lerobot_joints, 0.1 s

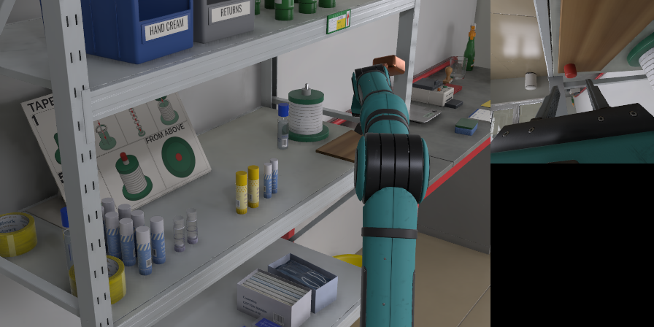R joints 72 23 73 -13 39 19, 337 -945 68, 8 -71 -70, 99 11 0, 50. Base. Camera -65 787 715, 38 -83 -40, -91 -41 0
{"j1.pos": 71.9, "j2.pos": 23.1, "j3.pos": 73.4, "j4.pos": -13.1, "j5.pos": 39.2, "j6.pos": 18.5, "grip.pos": 45, "forward.pos": 0.0, "left.pos": 0.0, "turn_left.pos": 0.0}

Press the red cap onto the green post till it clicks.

{"j1.pos": 72.0, "j2.pos": 24.6, "j3.pos": 73.6, "j4.pos": -13.5, "j5.pos": 37.5, "j6.pos": 19.0, "grip.pos": 45, "forward.pos": 0.1, "left.pos": 0.0, "turn_left.pos": 0.0}
